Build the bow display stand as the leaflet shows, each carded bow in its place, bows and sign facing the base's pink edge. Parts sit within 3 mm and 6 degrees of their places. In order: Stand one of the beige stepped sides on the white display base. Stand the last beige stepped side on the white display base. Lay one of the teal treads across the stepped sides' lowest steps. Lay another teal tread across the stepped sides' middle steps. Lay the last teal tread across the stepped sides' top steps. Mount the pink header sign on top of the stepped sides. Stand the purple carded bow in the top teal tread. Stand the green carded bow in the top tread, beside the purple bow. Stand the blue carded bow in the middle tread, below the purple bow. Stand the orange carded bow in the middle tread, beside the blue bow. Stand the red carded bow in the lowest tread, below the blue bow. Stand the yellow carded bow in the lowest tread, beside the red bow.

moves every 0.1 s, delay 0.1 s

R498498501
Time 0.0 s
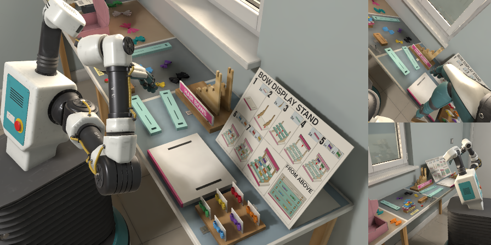C540 R461675487500600500570500571096t515488623i521606624m504606625r487607622l472604602e458682416

R498495500e505500502
R497489499e505494501
R496481498501500499500e507486501
R496474499e503478498
R497470500e495471495
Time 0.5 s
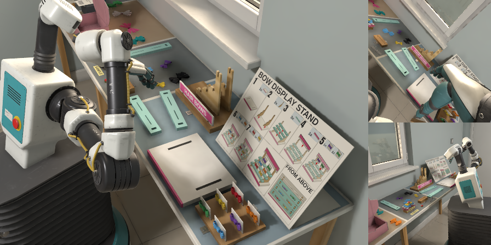C540 R460670486501600501570499571096t515488623i521606624m504606625r487607622l472604602e458679416

R498472501e499473497
R498477501e509480501
R499479502e512482502
R499477502e507480500
R499477502e508480501
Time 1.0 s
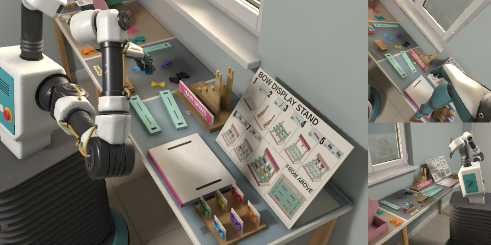C540 R460657486500600501570499571096t515488623i521606624m504606625r487607622l472604602e456664413

R498478501e509481502
R499478502e507481501
R500479503e506481501
R500481503e511485504
R500487503499500500500e526495514
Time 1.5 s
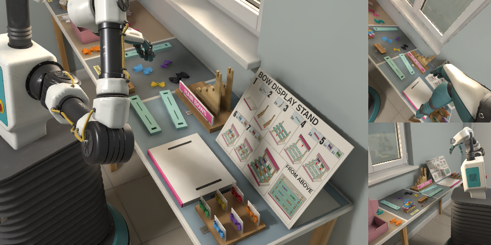C540 R460647486500600501570499571096t515488623i521606624m504606625r487607622l472604602e456652412

hold
hold
hold
hold
hold
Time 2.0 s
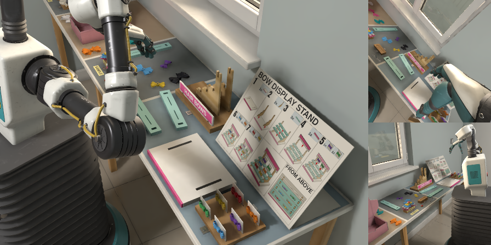C540 R461645487500600500570500571096t515488623i521606624m504606625r487607622l472604602e462650416

B499501498
B491505487
B479513470
B469521455
B464524448
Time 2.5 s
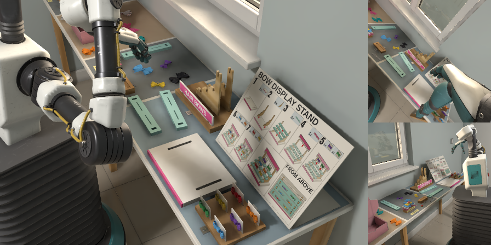C540 R455646480499600500574501567096t515488623i521606624m504606625r487607622l472604602e453650410

B466523451
B475516464
B489507483
hold
R508500503
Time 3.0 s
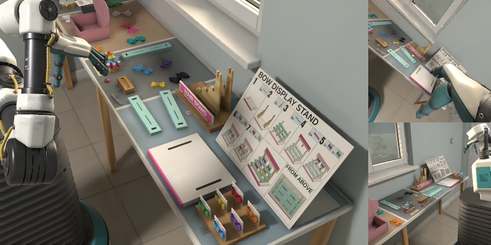C540 R433644466501600500582499557096t515488623i521606624m504606625r487607622l472604602e423650396

hold
hold
hold
R496497502500500500500
hold
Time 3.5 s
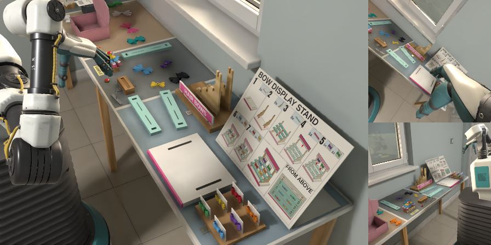C540 R435645466501600500582500557096t515488623i521606624m504606625r487607622l472604602e422650396

hold
R500497502
hold
R498497502
Ri501500500r500494501l500499500
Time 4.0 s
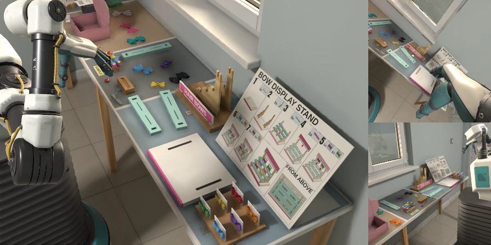C540 R435645466500600500582500557096t515488623i521606624m504606625r487607622l472604602e423650396

Ri502500500m501500500r500467498l502482507
Rm502500500r502439474l505451500
Ri502500500m502500500r502445453l507438474
Rr504470452l505457455
Rr502493474l503486462
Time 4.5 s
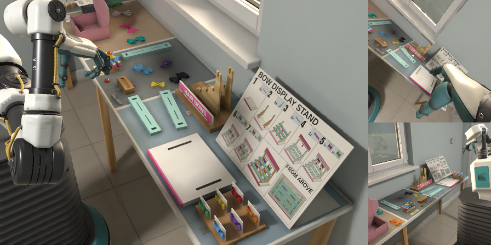C540 R435645466500600500582500557096t515488623i524605624m506606625r490542586l477543591e423650396

Rr500499492l501500480
Rr500500495
Rr500501495l501500496
R499498503
R500498504501501501500
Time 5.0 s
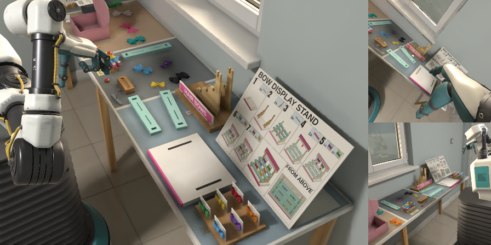C540 R435645466500600500582500557096t515488623i524605624m506606625r490540567l479539560e423650396

R500497505502502502500
R501497506503502503500
R502497507504503503500
R503497509504504504500
R504497510505505505500
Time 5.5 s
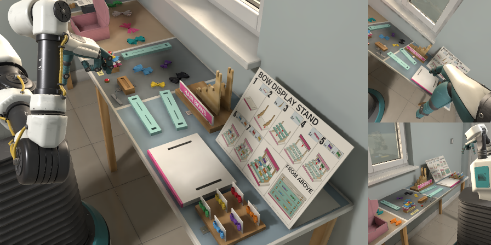C540 R436645469496600505584501554096t515488623i524605624m506606625r490540566l479539559e425651397

R504497511506506506500
R505498513507506507500
R506498513508507508500
R507498515509508509500
R509498516509509510500
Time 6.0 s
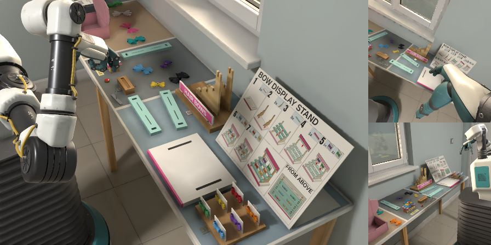C540 R439645474484597519589506544096t515488623i524605624m506606625r490540566l479539559e428652399

R510498517509510511500
R510498517509511512500
R511499518510512513500
R512499519511513514500
R514500520511514516500
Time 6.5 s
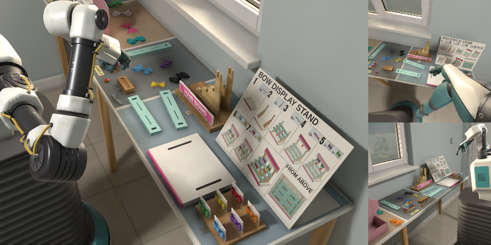C540 R444646483469587539594521528096t515488623i524605624m506606625r490540566l479539559e432654401

R516501520511515517500
R516502520510516518500e509511507
R517504521510517520500e506510505
R519505520510518521500e507510505
R521507520510519522500e510516507
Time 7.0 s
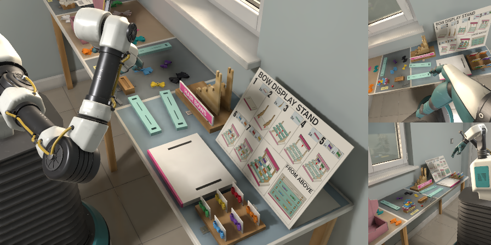C540 R453648494458564564587549508096t515488623i524605624m506606625r490540566l479539559e437658405

R523509519510521523500
R524512519510522525500
R525514518509522526500e506518505
R525517516508523527500e506520506
R526521515508524528500e504518507
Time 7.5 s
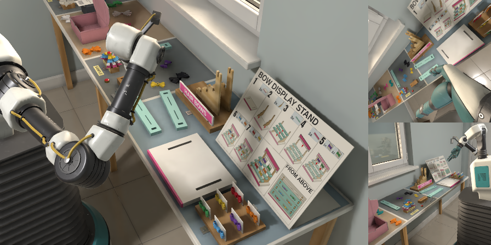C540 R466654504465532588556583492096t515488623i524605624m506606625r490540566l479539559e441666409

R527524514507525529500e502519503
R527527511507525531500e501518505
R526531510507526533500
R524534509506526533500
R522535507506526535500
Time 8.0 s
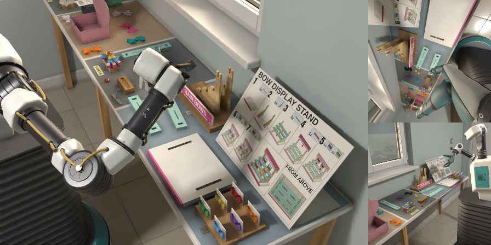C540 R481669511498509600497599491096t515488623i524605624m506606625r490540566l479539559e443677411

R519535506508526537500
R517534506510527539500
R515527507514526542500
R515514508521526546500
R515497508526524546500
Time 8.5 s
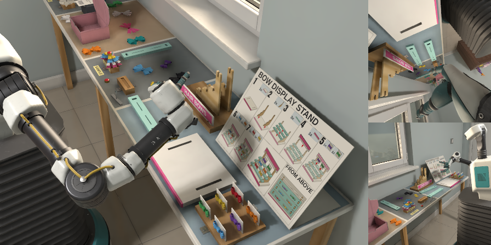C540 R493686514540505592434570525096t515488623i524605624m506606625r490540566l479539559e440689413

R516482504528520540500
R519473500529517534500
R522470496528515531500
R524471492526513529500
R526474489525513528500
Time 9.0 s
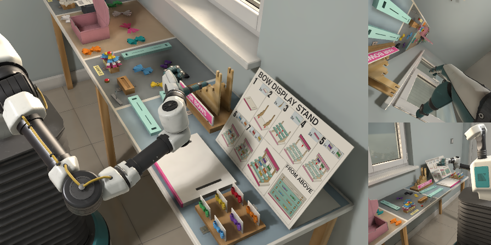C540 R505676513566502575425493566096t515488623i524605624m506606625r490540566l479539559e436696413

R527480486524513528500
R529487484523512529500
R530495482521511530500
R529503482519511531500
R528511483518510532500
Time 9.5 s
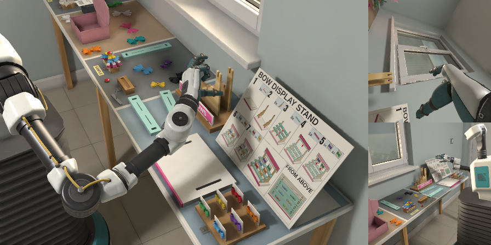C540 R521671504577516562462433564096t515488623i524605624m506606625r490540566l479539559e434699413

R525518485517510532500
R524525486515510534500e497508503
R520532488513510535500e498504500
R516539491509509534500
R510537494505509530500
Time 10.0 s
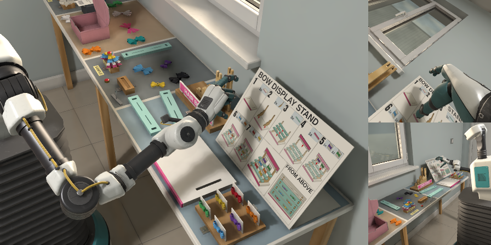C540 R534687496567547557523413544096t515488623i524605624m506606625r490540566l479539559e433702414

R505536496500508526500
R502531497496507522500
R500526497492506517500
R498521495489506513500
R498516493488506511500
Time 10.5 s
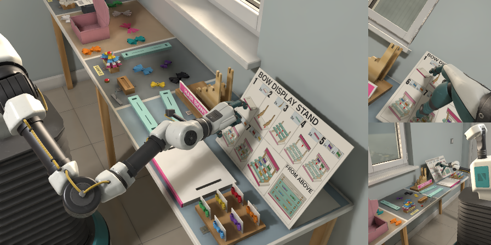C540 R536706494549574546561433542096t515488623i524605624m506606625r490540566l479539559e433705417

R497513492486505508500
R497509491486505506500
R497506489485505505500
R497504488485505505500
R497502487486504505500
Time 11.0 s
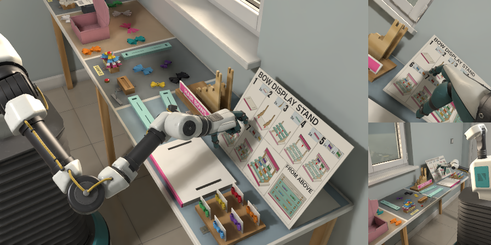C540 R535713488542588521573453549096t515488623i524605624m506606625r490540566l479539559e435707421

R497500487487504504500
R496499487487504503500
R495499487488504503500
R494498487489504504500
R494496488489504504500
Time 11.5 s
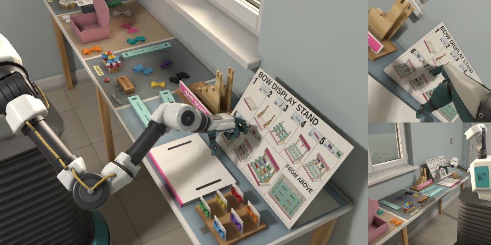C540 R534715480536593497580471553096t515488623i524605624m506606625r490540566l479539559e437708425

R494496489490503504500
R493496490491503503500
R493496490492503503500
R493496491493503503500
R494496492494503503500
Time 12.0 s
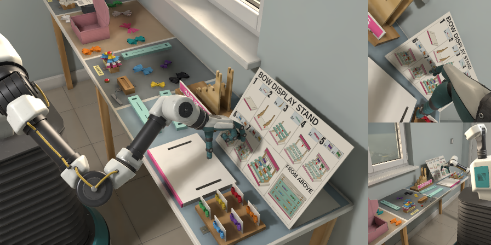C540 R531714473530593480584484552096t515488623i524605624m506606625r490540566l479539559e439709428

R494496493495502503500
R495497494495502503500
R495496494496502502500
R496497496497502501500
R496497497497501501500
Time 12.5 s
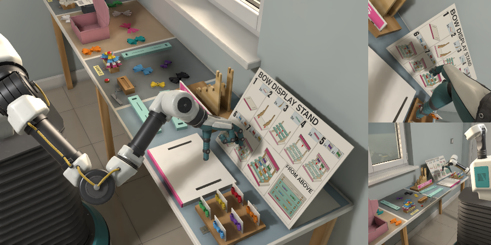C540 R528712469525592471587492549096t515488623i524605624m506606625r490540566l479539559e440709430

R497497498
R498497499
R498498499
hold
hold
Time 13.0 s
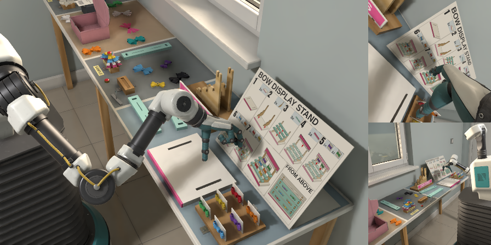C540 R528712468524592469587494549096t515488623i524605624m506606625r490540566l479539559e440709430

hold
hold
hold
R498497501
R497496501
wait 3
R496496509t500511501i500485501m500488500
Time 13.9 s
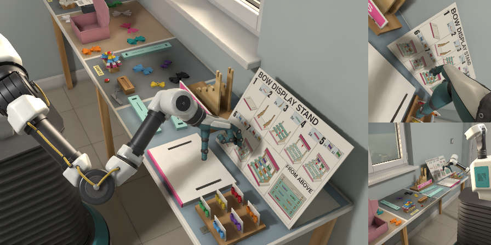C540 R527712468524592469587494549096t515488623i524605624m506606625r490540566l479539559e440709430

R493493519
R489490533t500514501i500488500m500488500
R486488541t500512500i500489500m500488500
R483487547t500512500i500488500m500488500
R483486549t500512500i500488500m500488500
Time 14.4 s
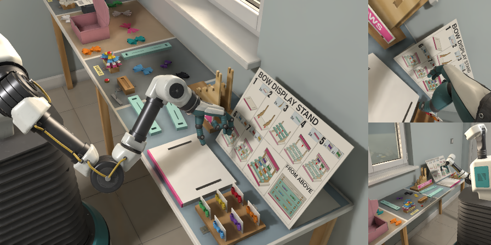C540 R522708482524592469587494549066t515506625i524585626m506588625r490540566l479539559e443718450

R484486550499500501500t500511500i500488500m500488500
R484487550t500510500i500488500m500488500
R484488550t500509500i500488500m500488500
R485488550t500510500i500494500m500489500
R485488550t500510500i500496500m500495500
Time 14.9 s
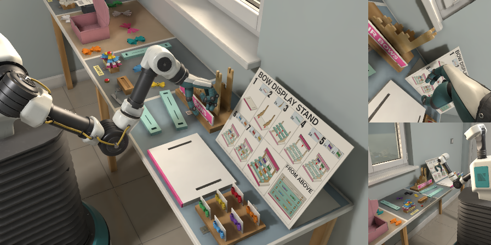C540 R514702509523592468587495549031t515521625i524566626m506569626r490540566l479539559e439720491

R485488550t500500499i500498500
R487488551t500504499i499495499m500496499r500500499
R490489551t500503500i500499500m500498500r499500500
R499494551t500505499i500498499m500498499
R509499550t501509498i500496499m500496499r500500497l500500498
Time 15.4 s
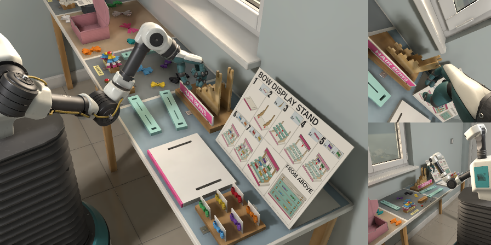C540 R508697535523592468587495549018t515529624i524562625m506563625r490540566l479539559e429712518

R519504546t500501500i500501500m501500500r501500500l500500501
R526508541m500501501r500500501l500500501
R526513532
R522515524
R514516511
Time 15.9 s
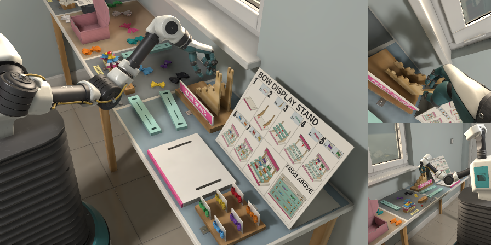C540 R519702557522592467587496549017t515531624i524563625m506563625r490540566l479539560e430700526

R508515501
R503510497
hold
hold
hold
hold
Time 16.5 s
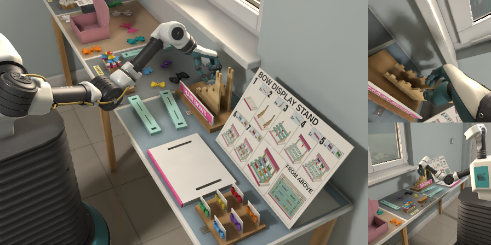C540 R522707558523592468587495549017t515531624i524563625m506563625r490540566l479539560e432700524

R499505498
R499512495
R499517493500500499500
R500517493
R500515494
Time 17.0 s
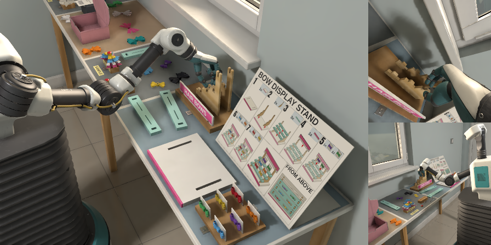C540 R523713556524592468587495549017t515531624i524563625m506563625r490540566l479539560e431704523

R500510496t500504500i500496500m500495499
R500506497m500495499
R500503498i500495500m500495500
Rt500503500i500495500m500496500
Rt500503500i500495500m500496500
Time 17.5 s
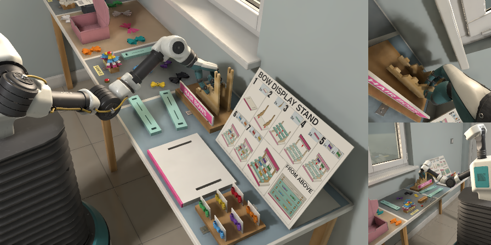C540 R523718554524592468587495549008t515535624i524558625m506558625r490540566l479539560e430707521

Ri500495500m500495500
Rt500499500i500499500m501500500
Rt500506498i499498499m500499499r500500499l500500499
Rt501512496i499496498m500497498r500500497l500500497
Rt501515495i498494497m499494497l501500497
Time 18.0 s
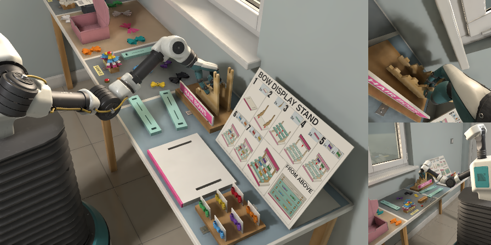C540 R523718554524592468587495549005t515535624i524556626m506556625r490540566l478539559e430708521

Rt501513496i498493497r500500497
R498496500r500500497l501501497
R498489500m500494497
R499480501r500500497
R499476501r500501497l500500498
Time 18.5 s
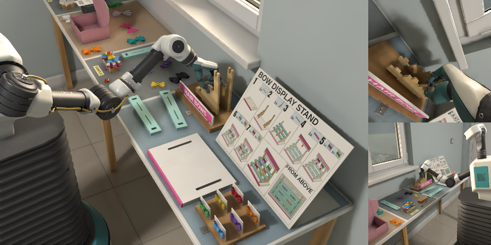C540 R523716554524592468587494549003t515537624i523555625m506555625r490540561l479540555e430707521

R498477500
R498485500r500501497l500501498
hold
hold
Rr500501499l500501499
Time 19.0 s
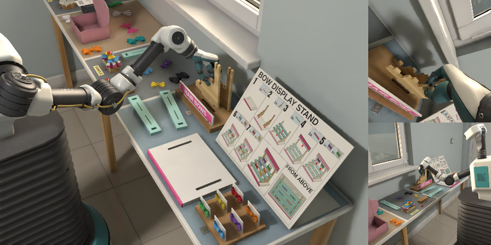C540 R523709554524592468587495549003t515537624i523555625m507555625r490541557l478541552e432703522

R499496500500499500500
R498489499500496500500
R498481498500493500500r500502499
R498474494500488500500
R498471488500484501500
